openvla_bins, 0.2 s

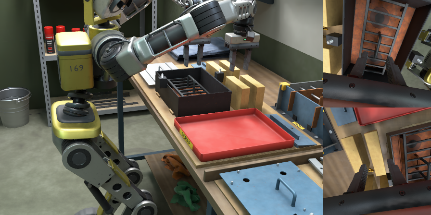R 277 -146 1339, -2 91 42, -95 11 -28, 44. L 114 -167 1377, -2 90 43, -95 11 -28, 40. Base. Camera 601, 2 -90 -43

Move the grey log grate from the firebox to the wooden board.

128 128 128 128 128 128 101 127 128 128 128 128 128 92 128 128 128
